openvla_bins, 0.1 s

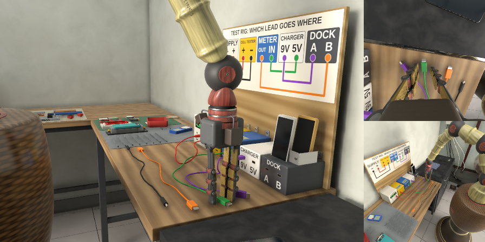R 91 169 703, 0 98 20, -83 11 -55, 34. Base. Camera 328, 0 -98 -20

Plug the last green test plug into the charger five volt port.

128 128 128 128 128 128 0 128 128 128
